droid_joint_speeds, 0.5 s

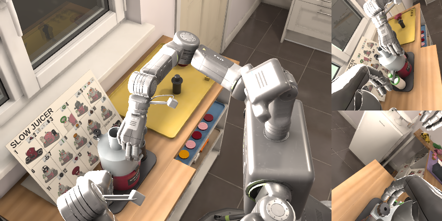R joints 108 31 -81 103 105 -65 -5, 434 7 1025, 1 0 -100, 20 98 0, 34, tips 15 22 124, 24 71 125, 6 72 125, -10 41 66, -21 39 59. L joints 102 49 -48 82 114 -107 -31, 460 261 1154, 0 -1 -100, -20 98 -1, 32, tips 15 -23 124, 24 -70 125, 6 -70 125, -10 -40 66, -22 -39 59. Torso joints 221. Base. Camera 261 667 1957, 8 -67 -74, -99 -13 0

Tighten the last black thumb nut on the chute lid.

[-0.20, -0.57, 0.25, -0.95, 0.60, -1.15, -2.11, 0.65, 0.000, 0.000, 0.000, 0.000, 0.000, 0.000, 0.000, 0.000, 0.000, 0.000, 0.000, 0.000, 0.000, 0.000, 0.000, 0.00, 0.00, 0.00, 0.01, 0.00, 0.00, 0.00, 0.67, 0.000, 0.000, 0.000, 0.000, 0.000, 0.000, 0.000, 0.000, 0.000, 0.000, 0.000, 0.000, 0.000, 0.000, 0.000, 0.000, 0.000, 0.000, 0.000]
